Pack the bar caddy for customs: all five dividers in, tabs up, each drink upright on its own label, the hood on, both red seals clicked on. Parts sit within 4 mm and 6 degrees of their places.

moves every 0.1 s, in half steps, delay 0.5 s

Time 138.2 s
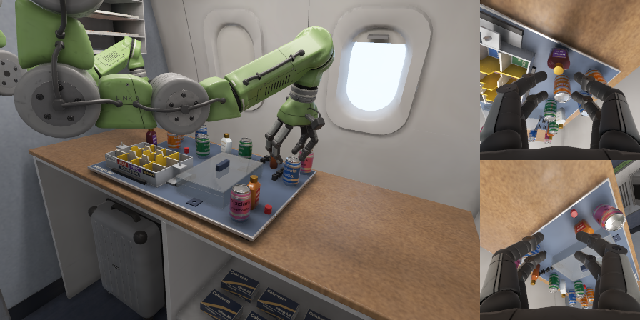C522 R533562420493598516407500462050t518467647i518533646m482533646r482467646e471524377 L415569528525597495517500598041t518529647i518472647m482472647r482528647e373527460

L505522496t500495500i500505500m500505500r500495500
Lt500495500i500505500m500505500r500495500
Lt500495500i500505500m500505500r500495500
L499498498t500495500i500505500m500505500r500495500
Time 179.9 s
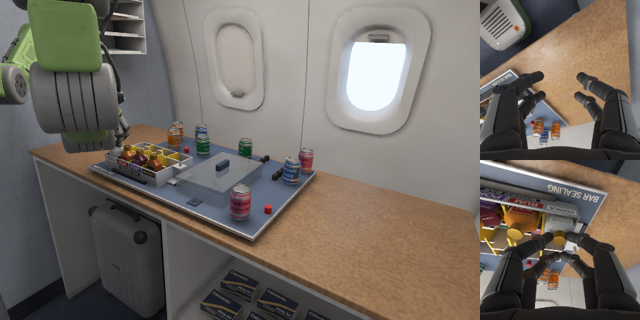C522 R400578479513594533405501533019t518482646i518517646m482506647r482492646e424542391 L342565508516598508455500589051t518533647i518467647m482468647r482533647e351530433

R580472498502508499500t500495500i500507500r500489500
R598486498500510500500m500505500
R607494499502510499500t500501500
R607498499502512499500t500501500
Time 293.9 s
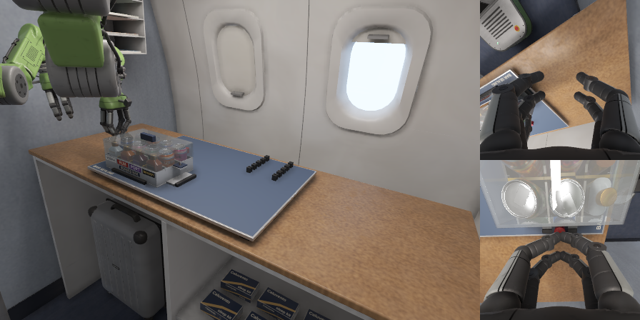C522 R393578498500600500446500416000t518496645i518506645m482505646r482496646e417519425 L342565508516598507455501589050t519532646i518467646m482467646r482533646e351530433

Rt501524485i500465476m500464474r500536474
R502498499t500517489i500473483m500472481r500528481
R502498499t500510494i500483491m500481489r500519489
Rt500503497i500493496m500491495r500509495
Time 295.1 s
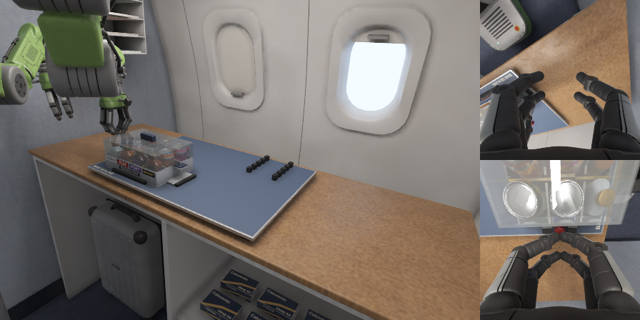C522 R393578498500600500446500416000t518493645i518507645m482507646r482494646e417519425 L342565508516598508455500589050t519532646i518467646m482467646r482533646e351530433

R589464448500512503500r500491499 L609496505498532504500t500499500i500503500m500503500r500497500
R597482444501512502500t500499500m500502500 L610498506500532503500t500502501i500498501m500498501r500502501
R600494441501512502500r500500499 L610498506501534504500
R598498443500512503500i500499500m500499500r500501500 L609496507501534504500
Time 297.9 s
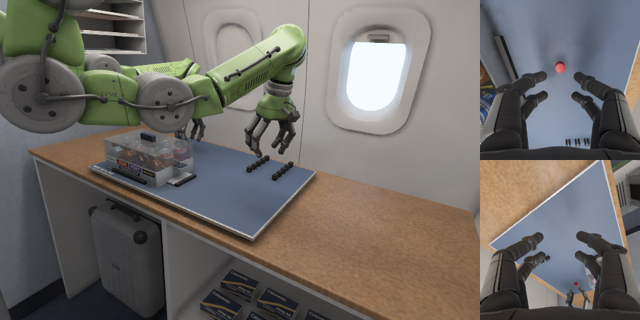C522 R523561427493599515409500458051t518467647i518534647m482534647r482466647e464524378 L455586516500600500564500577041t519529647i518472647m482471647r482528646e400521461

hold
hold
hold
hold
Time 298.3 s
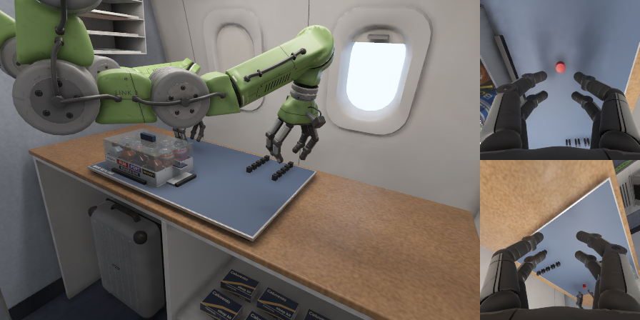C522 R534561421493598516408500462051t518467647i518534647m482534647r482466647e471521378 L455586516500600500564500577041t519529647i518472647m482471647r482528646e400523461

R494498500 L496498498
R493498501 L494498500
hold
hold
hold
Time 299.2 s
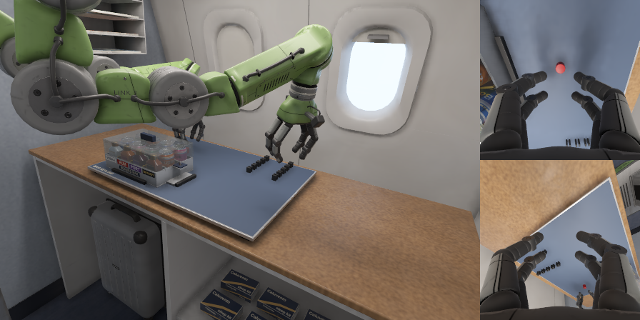C522 R533561421494599516408500462051t518467647i518534647m482534647r482466647e471521378 L454586516500600500564500577041t519529647i518472647m482471647r482528646e400523461

L497532500t500495500i500505500m500505500r500495500
L497522500t500495500i500505500m500505500
L497508500t500495500i500505500m500505500r500495500
L496502498t500495500i500505500m500505500r500495500
Lt500495500i500505500m500505500r500495500
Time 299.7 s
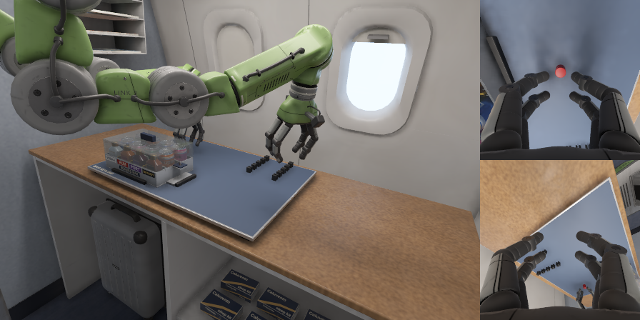C522 R533561421494599516408500462051t518467647i518534647m482534647r482466647e471521378 L454592516500600500564501577032t519524647i518476647m482476647r482524646e400524461

Lt499500500i500501500m500505500r500495500
Lm500505500r500495500
Li500500499m500505500r500495500
Lm500505500r500495500
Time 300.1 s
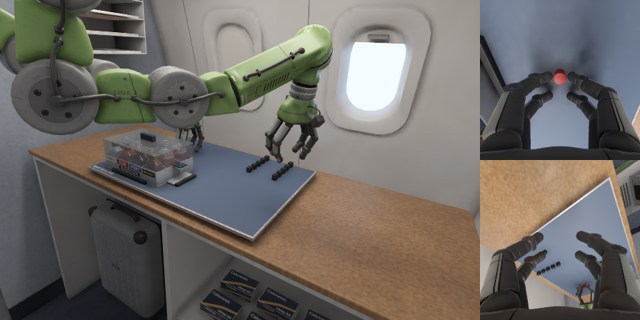C522 R533561421494599516408500462051t518467647i518534647m482534647r482466647e471521378 L454598516499600500564500577021t519518647i518481647m482481647r482519646e401525461

Lm500505500r500495500
Lm500505500r500495500
Lm500505500r500495500
Lt501494498i500508498m500507497r500493497
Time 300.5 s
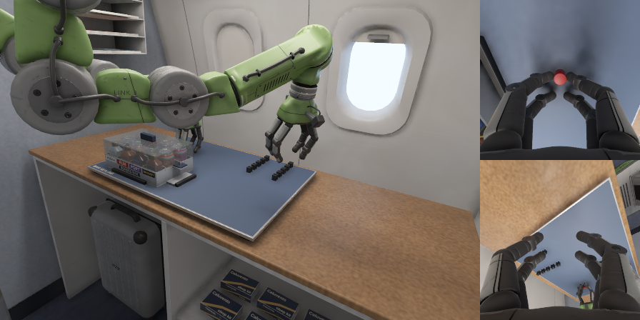C522 R533561421494599516408500462051t518467647i518534647m482534647r482466647e471521378 L454598516500600500564500577018t518517647i518483647m482487647r482513647e401525461

Lt501488496i500516494m500515492r500485492
Lt500483493i500523490m500521487r500479487
hold
Lt500484493i500523490m500521488r500479488
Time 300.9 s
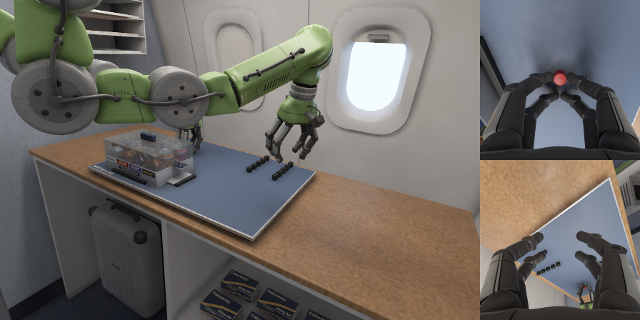C522 R533561421494599516408500462051t518467647i518534647m482534647r482466647e471521378 L454598516499600500564500577018t518517647i518482646m482493647r482508647e401525461

L499494498t500487495i500519492m500518491r500482491
L499476498t500492497i500513496m500511495r500489495
L497452497t500493498i500510497m500509496r500491496
L498428494
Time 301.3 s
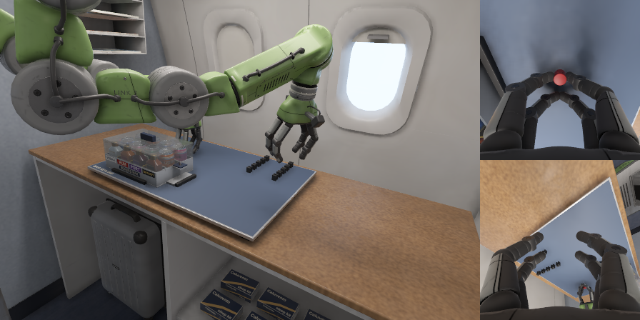C522 R533561421494599516408500462051t518467647i518534647m482534647r482466647e471521378 L454598516500600500564500577014t519514646i518484646m482495646r482505646e401525461

L498414486500498500500t500492497i500512495m500511495r500490495
L503408466t500490496i500514494m500513494r500487494
L506414442498496501500t500489495i500517493m500515492r500485493
L508432420498496501500t500487494i501519492m500517491r500483491
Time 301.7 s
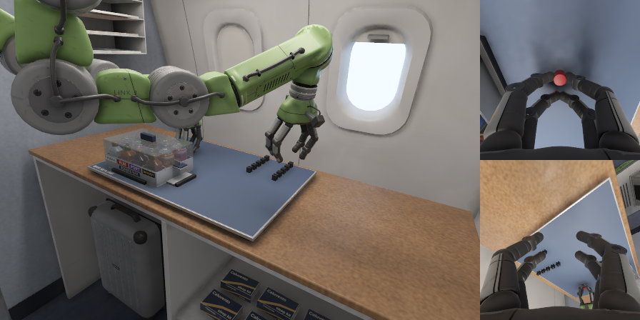C522 R533561421494599516408500462051t518467647i518534647m482534647r482466647e471521378 L454596516500600500564500577014t518514646i518485646m482495646r482506646e401525461

L511452404498496501500t500485493i501521491m500519489r500481490
L513472395498494501500t500484493i501523490m500521488r500479488
L513484392498494501500t500485493
L515494391498494501500
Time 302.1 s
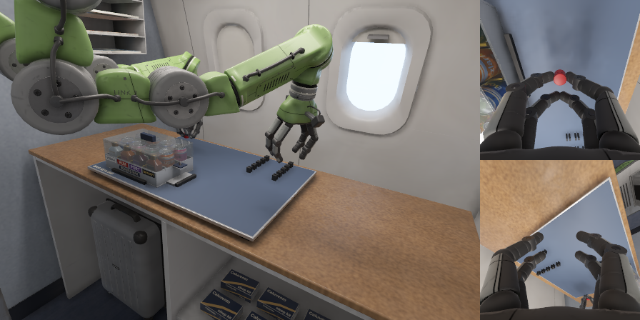C522 R533561421494599516408500462051t518467647i518534647m482534647r482466647e471521377 L455579513500600501564499577014t518515647i518484646m482495646r482506646e399522458

L515498391498494501500
L512502390497492500500
L513506392497494500500
L511520404498494501500
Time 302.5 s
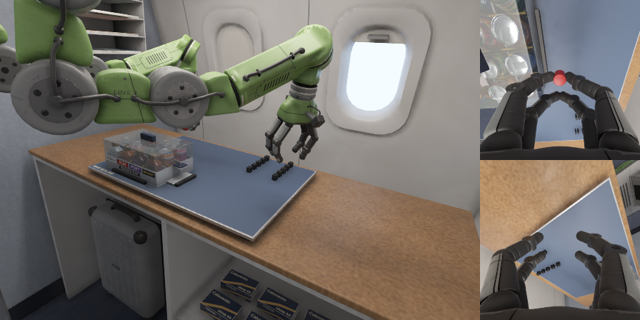C522 R533561421494599516408500462051t518467647i518534647m482534647r482466647e471521378 L458567494500600501561499580013t518514646i518485646m482495646r482505646e397522447

L509534421
L504542449t500487495i501519492m500518491r500482491
L501544476499498498500t500492497i501512495m500511495r500489495
L498534491t500494497i501510496m500509496r500491496
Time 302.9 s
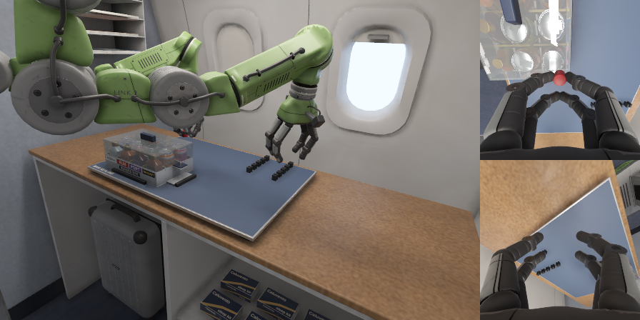C522 R533561421494599516408500462051t518467647i518534647m482534647r482466647e471521378 L461567470500600501556499583013t518514646i518485646m482495646r482505646e395525435

L497522497i501510496
L497510500t500493497i501510496
L497504500i501510497
Li502510497
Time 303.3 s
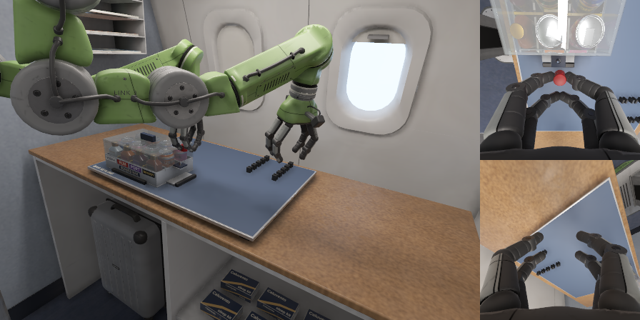C522 R533561421494599516408500462051t518467647i518534647m482534647r482466647e471521378 L464573453499600501554500584013t518514646i518485646m482495646r482505646e394531428

Li502510497
Li502510496
Li502511496
Li502511496
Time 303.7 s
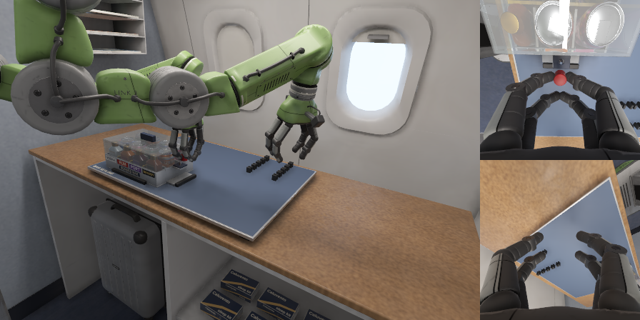C522 R533561421494599516408500462051t518467647i518534647m482534647r482466647e471521378 L464579452500600500553500585014t519515646i518485646m482494646r482506646e393534428

Li502510496
Li502510496
Li502510496
Li502510497
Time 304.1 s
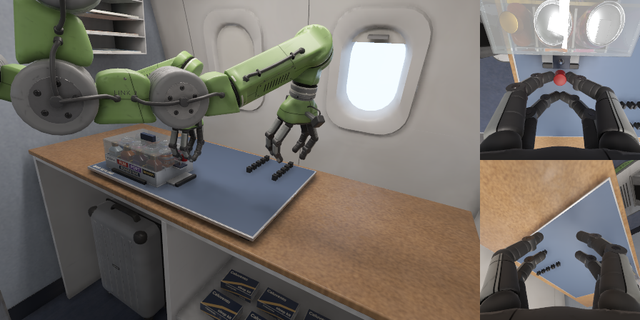C522 R533561421494599516408500462051t518467647i518534647m482534647r482466647e471521378 L464579452500600500553500585015t519515646i518484646m482494646r482506646e393535428

Li502510497
Li502510497
Li502511496
L494500502i502511496
L490500503i502511496
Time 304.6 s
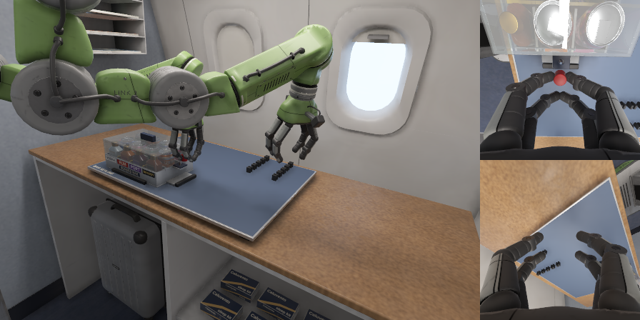C522 R533561421494599516408500462051t518467647i518534647m482534647r482466647e471521378 L464579452500600500553500585014t519515646i518485646m482494646r482506646e393535428

L488502505i502511496
L490502506i503511496
L490502506i503511496
L488502505i503511496
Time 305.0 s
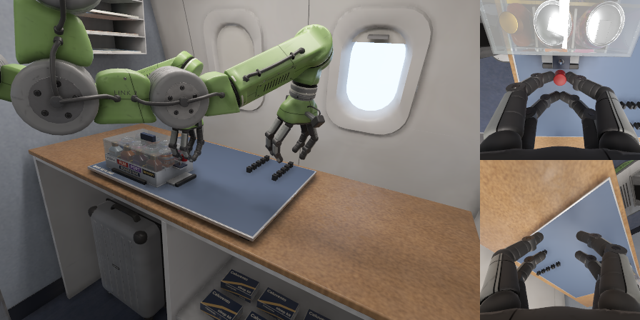C522 R533561421494599516408500462051t518467647i518534647m482534647r482466647e471521378 L464579452500600500553500585015t519515646i518484646m482494646r482506646e393535428

L488504505i503511496
L491504505i503511496
L493506504i503511496
L496510501i503511496
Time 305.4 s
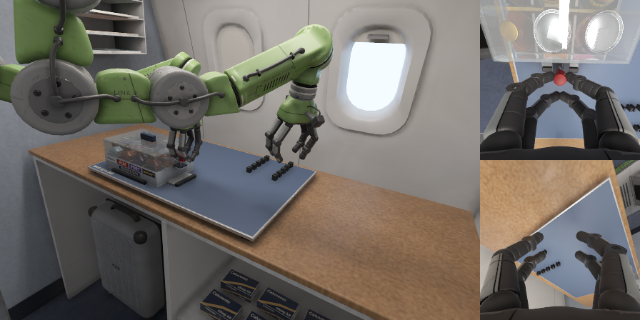C522 R533561421494599516408500462051t518467647i518534647m482534647r482466647e471521378 L462580454500600500553500585015t519515646i518484646m482494646r482506646e391535428

L497512500i503511496
L499510498i503511496
L499508498i503511496
L497506500i503511496
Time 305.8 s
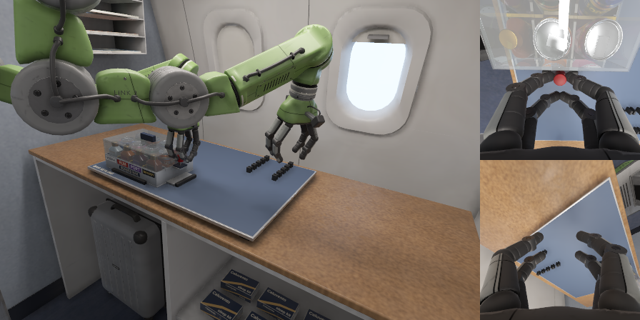C522 R533561421494599516408500462051t518467647i518534647m482534647r482466647e471521378 L460581455500600500553500585015t519515646i518484646m482494646r482506646e390536428

Lt499493498i503511496
Lt499491497i503513494m500512494r500488494
Lt499490496i503515493m500514493r500486493
Lt500491497i503513495m500512494r500488494
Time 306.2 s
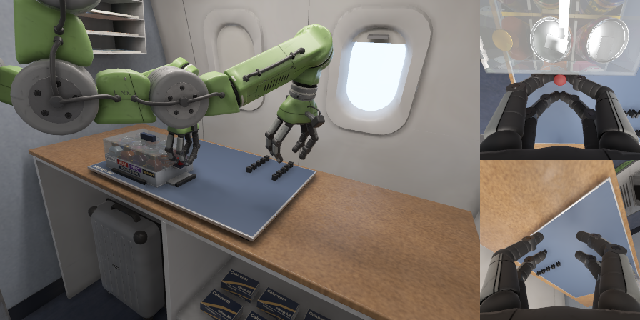C522 R533561421494599516408500462051t518467647i518534647m482534647r482466647e471521378 L460584455500600500553500585015t519515646i518484646m482494646r482506646e390537428

Lt500497499i501505499m500505498r500495498
L499502498t500501500i500499501m500499500r500501500
Lt500502500i500499500m500499500r500501500
Lt500502500i500498500m500498500r500502500
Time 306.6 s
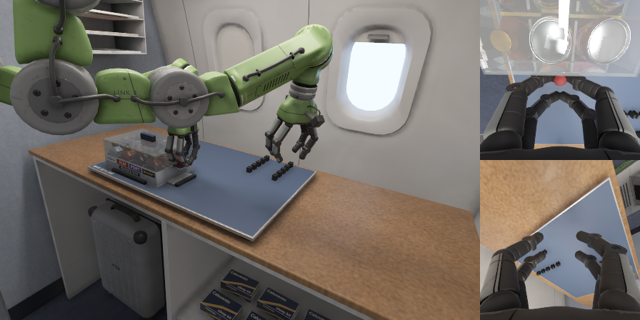C522 R533561421494599516408500462051t518467647i518534647m482534647r482466647e471521378 L460584455500600500553500585014t518515646i518485646m482495646r482506646e389538428

Lt500502500i500498500m500498500r500502500
L497498500t500505500i500495500m500494500r500506500
Lt500507500i500492500m500486500r500514500
Lt500504500i500494500
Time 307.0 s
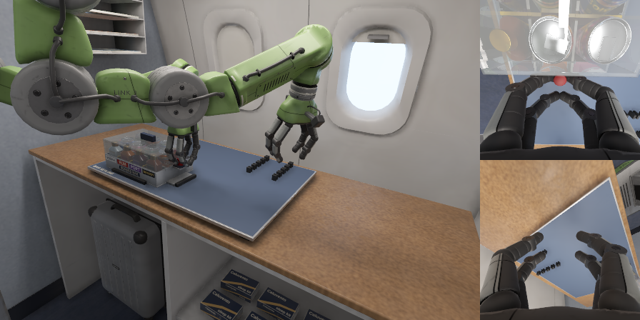C522 R533561421494599516408500462051t518467647i518534647m482534647r482466647e471521378 L460584455500600500553500585017t518516647i518483647m482493646r482507646e389538428

L497492500i500498500
L497484500i500501500
L497476497m500498500
L497474497
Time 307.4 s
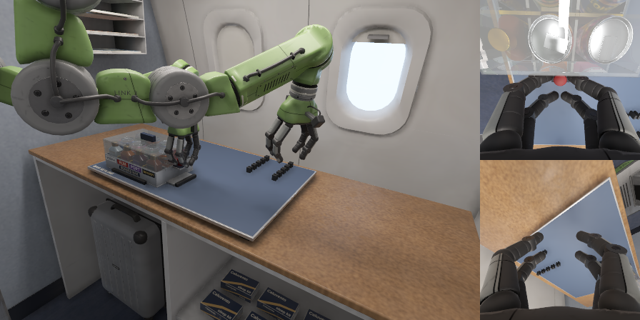C522 R533561421494599516408500462051t518467647i518534647m482534647r482466647e471521378 L460585455500600500553500585024t518520647i518480646m482489646r482511646e389538428

L499480498
L499490498
hold
L497498500
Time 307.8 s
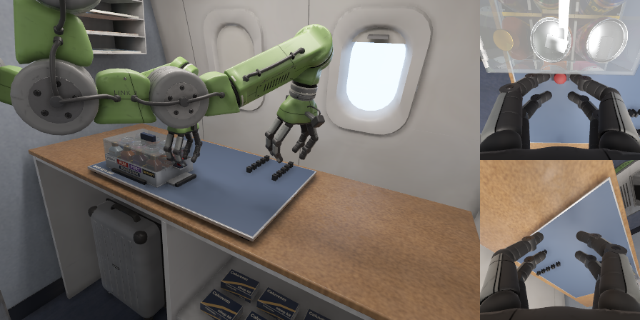C522 R533561421494599516408500462051t518467647i518534647m482534647r482466647e471521378 L460582455500600500553500585031t518523647i518476646m482478646r482522646e389537428

hold
hold
L497498500t500497500i500502500m500502500r500499500
L497496500t500495500i500505500m500504500r500496500
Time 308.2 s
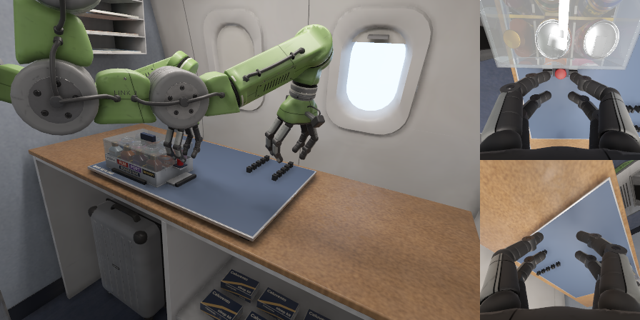C522 R533561421494599516408500462051t518467647i518534647m482534647r482466647e471521378 L460579454500600500553500585030t518523647i518477646m482478646r482522646e390535428

Lt500495500m500504500
Lt500495500i500505500m500504500r500496500
Lt500495500i500505500m500504500r500496500
L499500498t500495500i500505500m500504500r500496500
Lt500495500i500505500m500504500r500496500
Lt500495500i500505500m500504500r500496500
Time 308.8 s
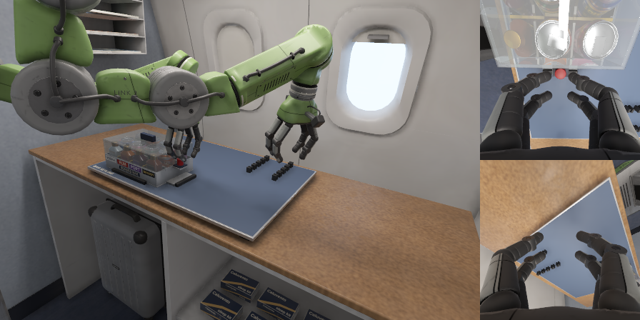C522 R533561421494599516408500462051t518467647i518534647m482534647r482466647e471521378 L460579455500600500553500585024t518519647i518480646m482480646r482520646e390535428

Lt501495500i500505500m500504500r500496500
L497500500t501495500i500505500m500504500r500496500
Lt500495500i500505500m500505500r500496500
L497504500t500496500i500505500m500505500r500496500
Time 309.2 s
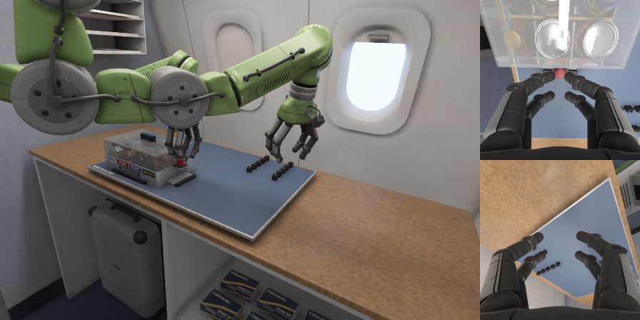C522 R533561421494599516408500462051t518467647i518534647m482534647r482466647e471521378 L460579455500600500553500585012t518513647i518485646m482484646r482516646e390535428

L497530500i500505500m500505500r500496500
L497546500m500505500r500496500
L493520498498502501500r500496500
L494490500t500488494i500517492m500516491r500484492
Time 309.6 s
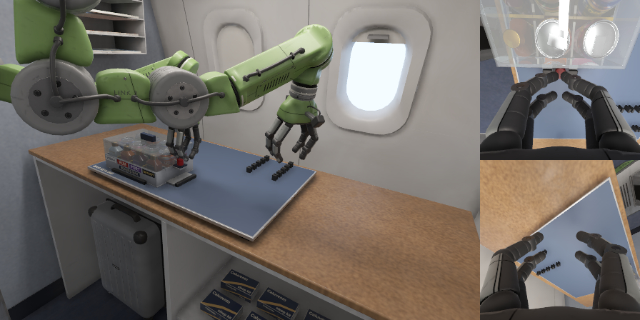C522 R533561421494599516408500462051t518467647i518534647m482534647r482466647e471521378 L460579455500600500553500585000t519507647i518491647m482489646r482511646e390535428

L497482503t500475485i500532479m500532478r500468479
L498484501t500467477i500543465m500542466r500459467
L493492498i500542466m500540467
Lt500469478m500540468
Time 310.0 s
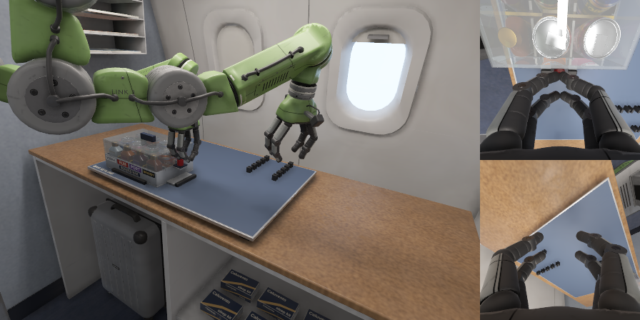C522 R532560420494598516408501462051t518467647i518534647m482534647r482466647e471521378 L461580455501600502553498585000t519505647i518493646m482494647r482508647e391536428

hold
hold
hold
Lt500472480i500539470m500536471r500463472
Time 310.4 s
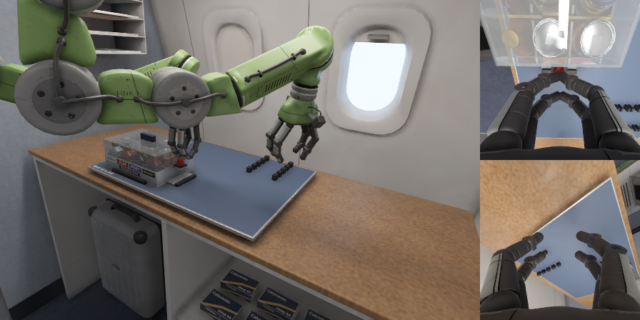C522 R534561421494599516408500462051t518467647i518534647m482534647r482466647e471521378 L461578455500600500554500584000t519504646i518494646m482496645r482505645e391535428

R497498500 L498500501t500478485i500531478m500529479r500471480
L498500501t500485490i500523486m500520487r500480487
Lt500492495i500513493m500511494r500489494
Lt500499499i500502499m500501499r500499499
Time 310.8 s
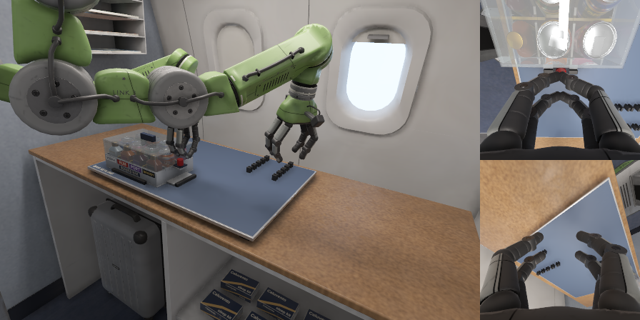C522 R533561421494599516408501462051t518467647i518534647m482534647r482466647e471521378 L460578454500600500554500584000t519503646i518494646m482496645r482505645e390535428

Lt500500499i500501499m500499500r500501500
Li500501499m500500499r500500499
L497482500t500502500i500498500m500497500r500503500
L496452501t500516502i500485502m500484502r500515502
